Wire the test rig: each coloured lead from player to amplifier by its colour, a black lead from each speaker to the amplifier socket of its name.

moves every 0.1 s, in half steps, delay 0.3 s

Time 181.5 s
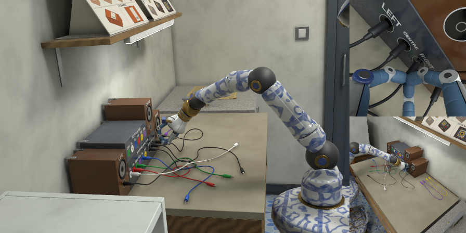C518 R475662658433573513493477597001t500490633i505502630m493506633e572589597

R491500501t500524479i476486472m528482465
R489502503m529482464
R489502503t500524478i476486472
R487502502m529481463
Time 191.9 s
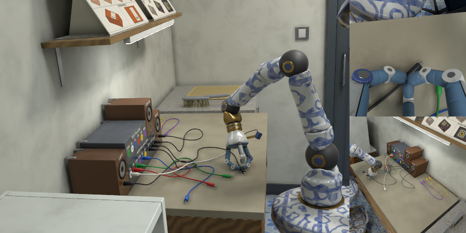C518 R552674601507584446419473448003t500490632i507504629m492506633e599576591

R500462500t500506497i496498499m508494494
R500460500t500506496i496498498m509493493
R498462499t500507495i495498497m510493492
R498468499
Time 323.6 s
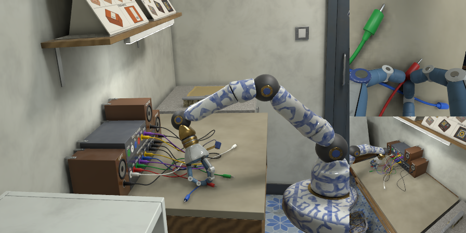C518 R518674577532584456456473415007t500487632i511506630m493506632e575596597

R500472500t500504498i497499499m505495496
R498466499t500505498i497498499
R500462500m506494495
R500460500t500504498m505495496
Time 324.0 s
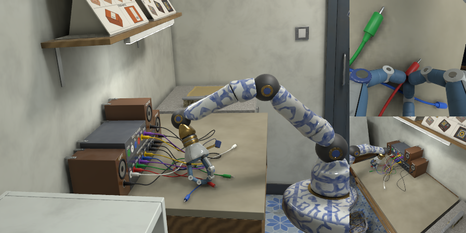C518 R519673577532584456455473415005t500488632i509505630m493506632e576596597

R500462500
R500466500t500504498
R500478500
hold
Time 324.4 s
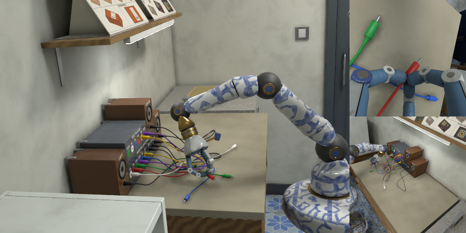C518 R519665577532584457455473415003t500489632i507504629m493506632e577594597

hold
hold
R493490508500502500500
R484476516498510499500
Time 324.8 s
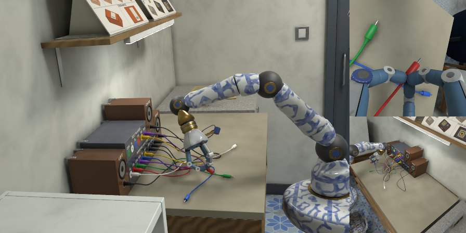C518 R519660577532584457455473415003t500489632i507503629m493507633e578593597

R475464525499528497500
R471458530499548496500
R470456532499560497500
R473458531497564497500
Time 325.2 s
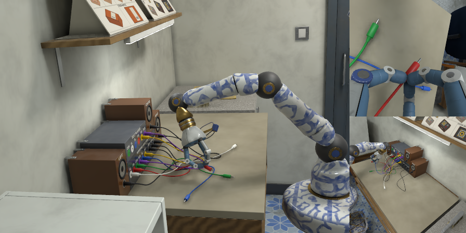C518 R516657579530584454450473418003t500489632i507503629m493507633e577594598

R474462527497566497500t500505497i497499499m507493495
R475464525497566497500t500506496i496498498m508492493
R477464524496566499500t500507496i495498497m509492492e540470492
R479466525494564498500t500508495i493497496m511491491
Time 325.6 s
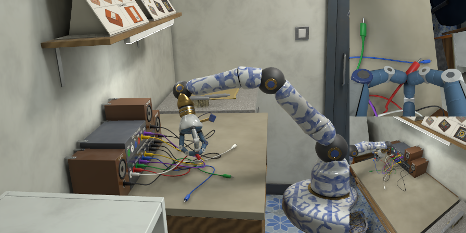C518 R510648585510582444419474447003t500489632i507503629m493507633e581591601

R480468523496564499500t500509494i492497495m512491489
R478470522496564499500t500509494m513490489
R476474521496564499500i492496494
R473482525496564501500
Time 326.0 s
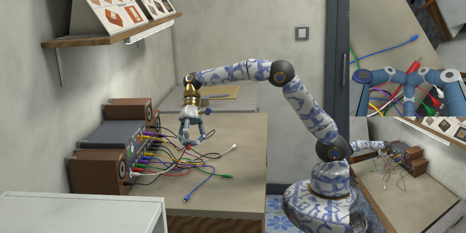C518 R504641590484581443404475492001t500490632i506503629m494506633e590585600

R471488524497564501500
R468492525497564501500
R465496524497566503500
R463500523497564503500
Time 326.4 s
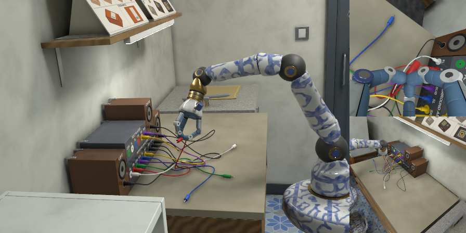C518 R497636595459579454411476538001t500490632i506502629m494506633e598580598

R461500523497564503500
R457502521497564503500
R451504520499564504500
R446508518499562504500
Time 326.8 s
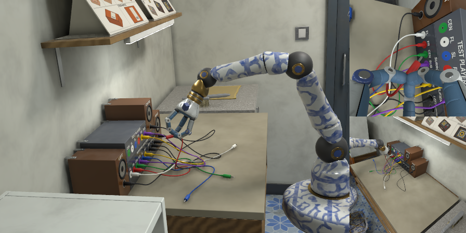C518 R489635601442578476439477576001t500490632i506502629m494506633e603578594

R447514514501554504500
R453520509501544504500
R464522507501526503500
R475522504
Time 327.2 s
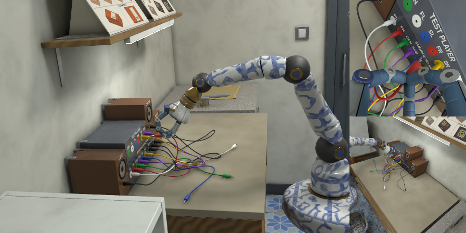C518 R478636607435576503480479596001t500490632i506502629m494506633e599580588

R488514504t500508495i493497496m511491490
Rt500507496i495498497m509492492
R500500500
hold
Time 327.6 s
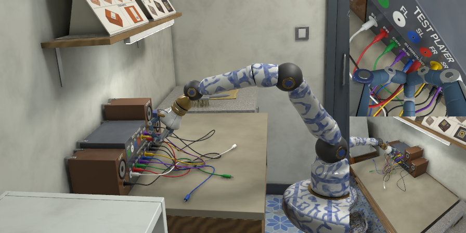C518 R472641608436575514495478598001t500490632i506502629m494506633e591585582

hold
R493498502499500496500
R488498504498498493500
R485500506
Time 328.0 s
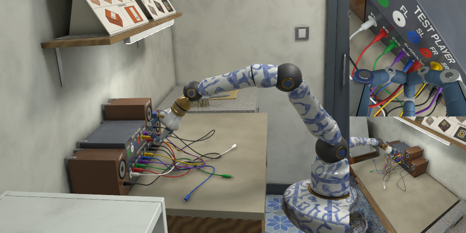C518 R471641608436575514495478597001t500491633i506502630m494506634e591585582

R487502506499498497500
R490502505501500498500
R492504506
R494506504
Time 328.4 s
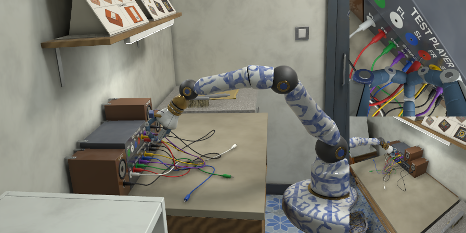C518 R469641609438577513494479598001t500491633i506502630m494506634e587587583

R494506504
R494502504
R495500503
R494498500
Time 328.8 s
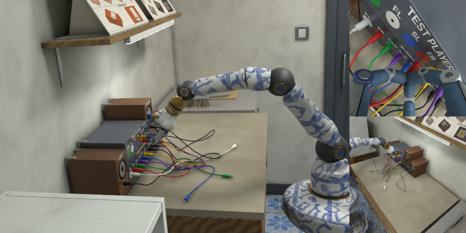C518 R467642610439578513494479597001t500491633i506502630m494506634e585589584

R492498499
Rt500508495i494498496m510491491
Rt500509494i493497495m512490489
Ri492496494m513490488
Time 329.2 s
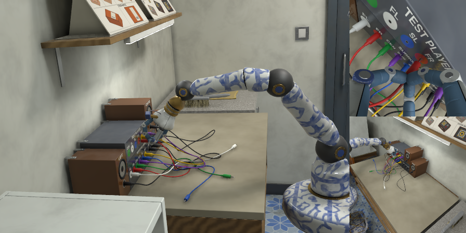C518 R466642611439578513493479597001t500491633i506502630m494506634e584589584

Rt500510493i491496494
Rt500512491i488494491m516488484
R497498501t500519484i480490480m524483472
R495500503t500523479i476487473m528481463
R491500503t500523478i476487472
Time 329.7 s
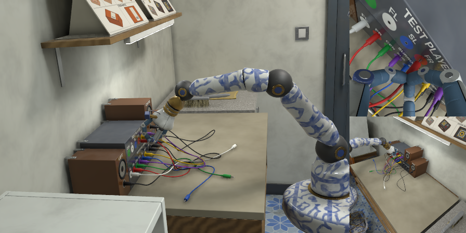C518 R466642611439578513493479597001t500491633i506502630m494506634e583590584

R487502502t500523478m529480462
R484502503
R482504504
R482504504
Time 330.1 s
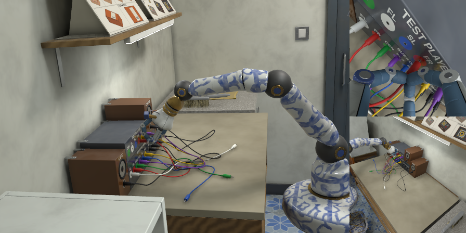C518 R465642611439578513493479597000t500491632i506503629m494507634e582590584

R479504506t500523479
hold
Ri476486473
R488504504
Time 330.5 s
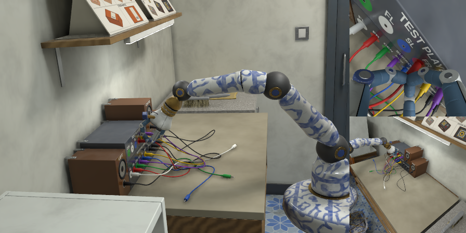C518 R464642611439578513493479598000t500491632i505503629m494507634e580592584

R497502503
R501500503
R504498501
hold
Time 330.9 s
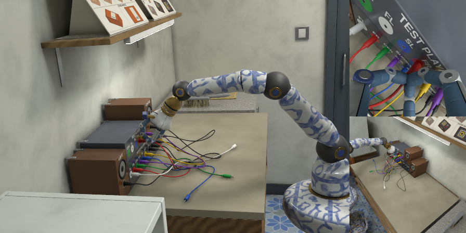C518 R464642611439578513493479598000t500491632i505503629m494507634e581592584

Rt500522480i476487475m528480464
Rt500520484i479489480m525482470
Rt500518486i481490483m523483474
Rt500518485m523483473
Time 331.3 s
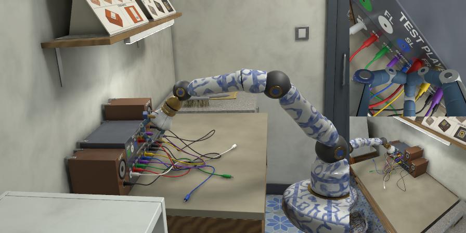C518 R464642611439578513494479597000t500491633i506503630m495507635e582591584

Ri481490482
Rt500516487i483491485m521484476
Rt500506493i494497493m509491487
Rt500493498i507504500m494500495
Rt500489500i511507503m488503498
Rt500488501m487504499
Ri508505503
Rt500498500m494503501
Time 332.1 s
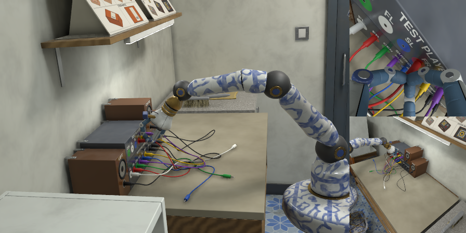C518 R464642611439578513494479597003t500489631i508503629m493506631e582591584

Rm496501501
R502500501t500501500
R504500499e503498492
R509496499m499501501
R516492497m500501501
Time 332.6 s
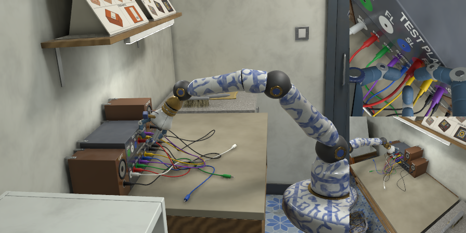C518 R464642611439578513493479597025t500480632i517510633m481511632e582591584

R523484495
R527474494m502500500
R527470494m502499500
R523470495
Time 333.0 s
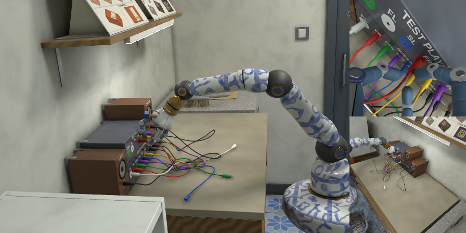C518 R466641611439578513493479597026t500480633i518510633m480511633e583590583

R516476497
hold
hold
R500500500
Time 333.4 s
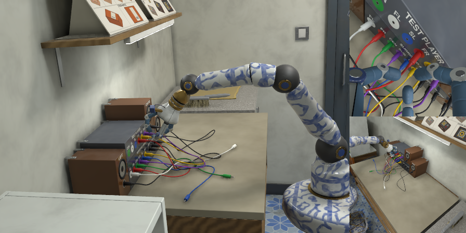C518 R471635610438578513494479597025t500480633i518510633m482511633e589586583

hold
R505498491500498500500
R514500477500496500500
R526508460501482498500
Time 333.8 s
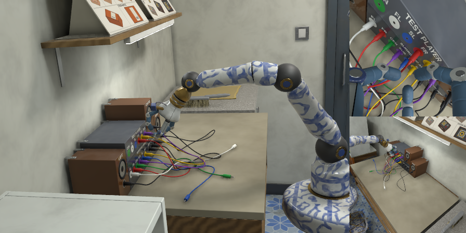C518 R472634609439578513494479597024t500480633i518510633m482510633e590585583

R537522445501460496500
R541532440504444495500
R541536442504436495500
R534536448504434495500
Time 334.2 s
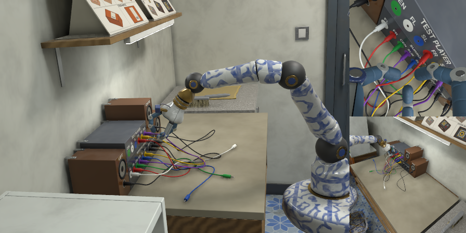C518 R476636603438578507484478596024t500480633i518510633m482510633e594583583

R534536450503434497500
R532536449503432497500
R531532451505434497500
R530534453505434497500
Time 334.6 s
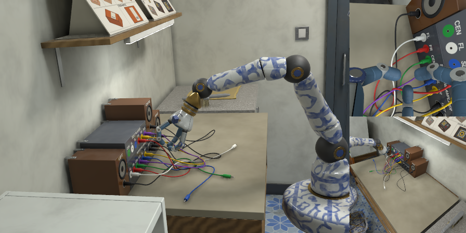C518 R484643590443580482442476578024t500480633i518510633m482510633e599580589

R532534449505432497500
R530536447504432499500
R531540445504434501500e467518497
R534544444504440501500
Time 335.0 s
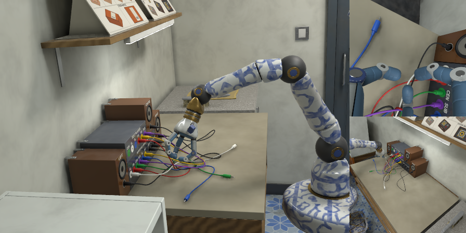C518 R492650579458582461412475540024t500480633i518510633m482510633e597581593

R530546447504450501500
R527540458502466501500
R518528470
R511516485501496498500
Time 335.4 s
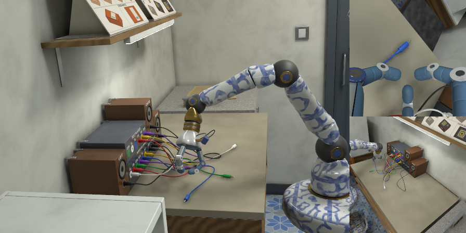C518 R499659566479583449404473496024t500480633i518510633m482510633e591584593

R504506495
R500502500500500500500
hold
hold
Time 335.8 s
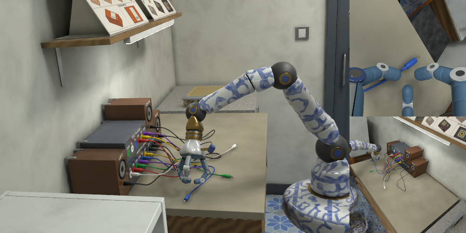C518 R503665561485584448405473485024t500480633i518510633m482510633e589585592

R496506492
R492512485
R490522480
R491526478
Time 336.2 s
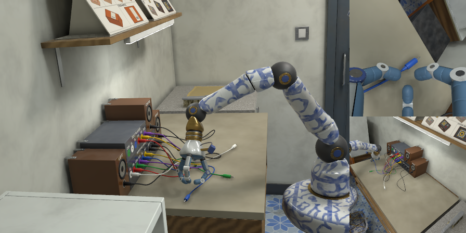C518 R502665561484584448405473485024t500480633i518510633m482510633e589585592

R493528483
R498526493
R500522500
R500516500
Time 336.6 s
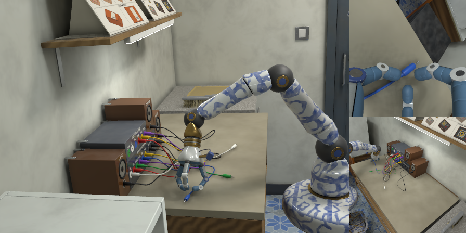C518 R500670556485584448405473485024t500480633i518510633m482510633e586587590

R500508500
hold
hold
Rt500504500i495498500m504497500
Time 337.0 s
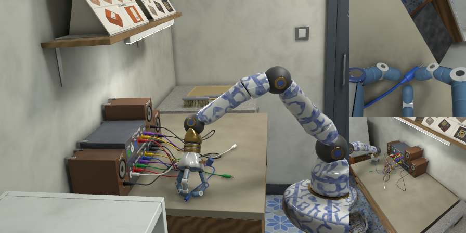C518 R500674556484584447405473485024t500480632i518510633m483510633e584588590

hold
Rt500504500m504497500
Rt500504501i495497500m505497500
Rt500504500i496497500
Rt500504500i500499500m505497500
Rt500505500m502499500
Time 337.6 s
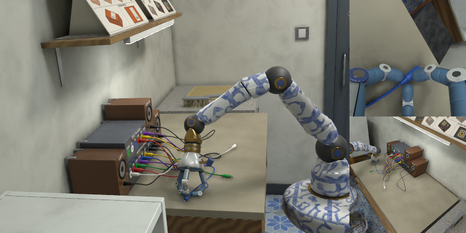C518 R500674556484584448405473485016t500484632i514508633m486508633e584588590

Rt500504500i501501500m500500499
R500502500t500500499i497499499m502498498
Rt500501498i494497497m505497496
Ri493496496m506497496
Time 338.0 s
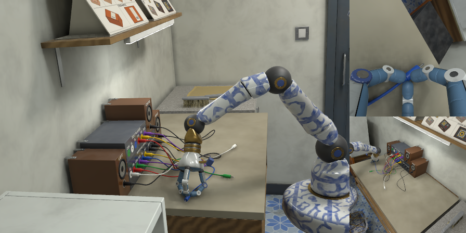C518 R500674556484584448405473485009t500488633i512507633m490506634e584588590

Rt500502498i495497497
Ri497499499m505498497
Ri500500502m505497497
hold
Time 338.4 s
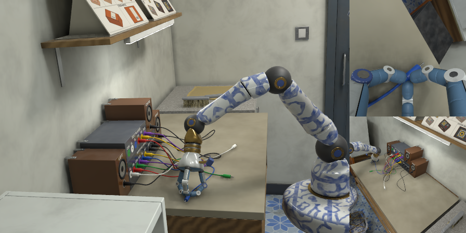C518 R500674556484584447405473485007t500489632i510506631m490505632e584588590

R500496500t500503497
R501488498t500504497i500500502m505496496
R501476498i499500501m506495495
R500468500t500505496i497499499m507495494
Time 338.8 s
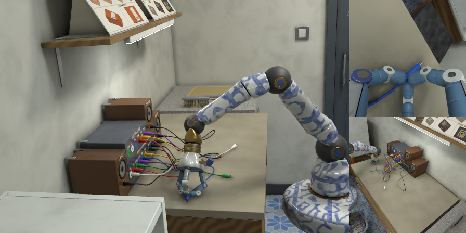C518 R500674556484584447405473485005t500489632i508504629m491506633e584588590

R500464500t500505497i494497496m508495494
R498462499t500506497i494497496m508494494
R498462499
R499464502
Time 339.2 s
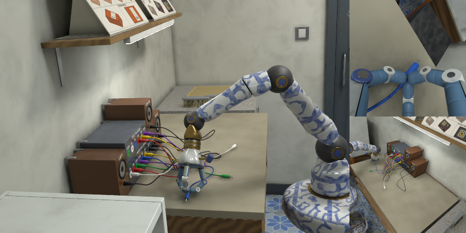C518 R500670556484584448405473485003t500489632i508504631m492505632e585587590

R500470500t500506496m509494493
R500482500
hold
hold
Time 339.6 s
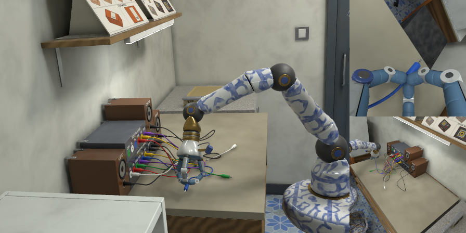C518 R500662556484584448405473485001t500490632i506503629m492506633e588586590

R496488511500504500500
R491472527500510500500
R485454544498528499500
R480442552494550498500
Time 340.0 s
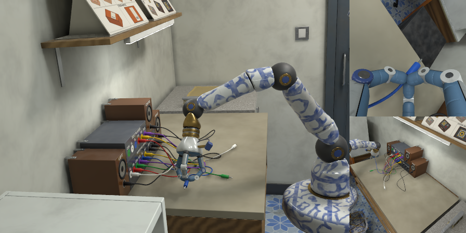C518 R500660556484584448405473485001t500490632i506503629m493506632e588586590

R482438555494562500500
R483442551494564500500t500507496i494497496m510493492
R484446549493566502500t500508495i493496495m511492491
R482452547493566502500t500509494i491495494m512491490
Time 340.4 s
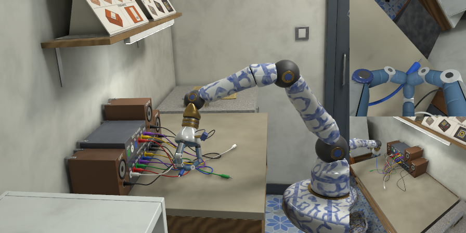C518 R497651564474583451404474506001t500490632i506503629m493506632e592583592

R480458548493566502500
R475470551495564503500m513491489
R469484555494566504500
R462492557496566505500
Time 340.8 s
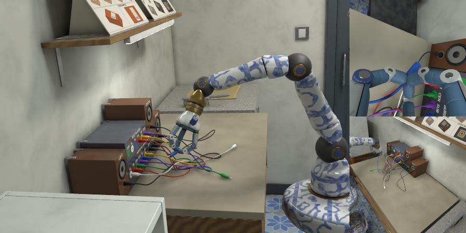C518 R492639576453581464418475552001t500491632i506503629m493506633e602578591

R452498556496564505500
R445504551496562505500
R439516543498556506500
R439524530501544504500
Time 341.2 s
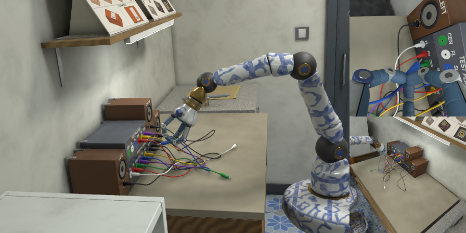C518 R486635588439578488453476585001t500490632i506503630m493506633e604578588

R452526518501526503500
R472522509
R488512504
hold
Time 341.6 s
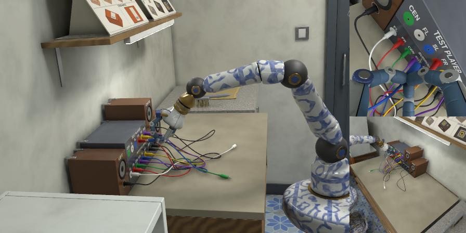C518 R473638598437577511490478597001t500490632i506503630m493506633e593583581

R500502500
hold
hold
R493500502
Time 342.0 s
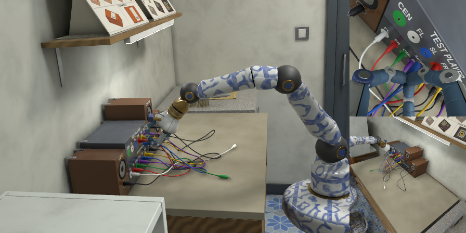C518 R469640599437576514494477597001t500490632i506503630m493506633e589586580

R486500504500498500500
R484502505
R488502504499498502500
R490504505
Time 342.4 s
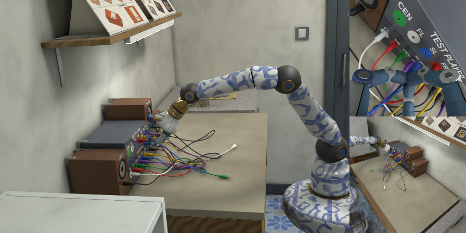C518 R469641599437576514494477597001t500490632i506503630m493506633e589586580

R492504504
R492506504
R494504504
R494502504
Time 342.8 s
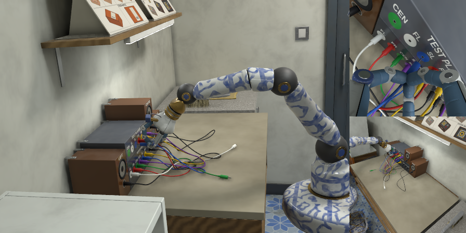C518 R466641600436576513493477597001t500490632i506503630m493506633e586588581

R495502503
R493500502
R494498500
R494498500
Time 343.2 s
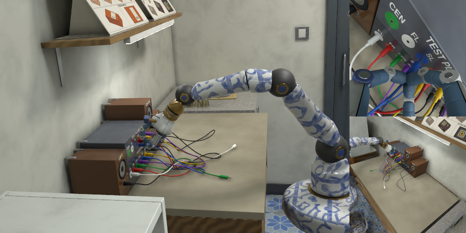C518 R464642601436576513493477597001t500490632i506503630m493506633e585589581

hold
hold
hold
Rt500507496i495498497m509493493
